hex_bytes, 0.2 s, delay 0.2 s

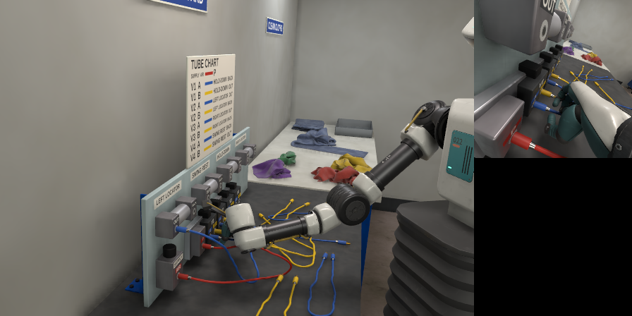R -23 614 1235, -31 90 29, 26 -21 94, 6, tips 17 31 107, 18 63 108, 6 42 71, -10 41 62, -21 39 58. Base. Camera 1510, 1 26 96, 100 -3 0

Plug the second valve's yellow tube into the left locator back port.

8038127BC800800800E47800800800800800800800800800801800812800800800800800800
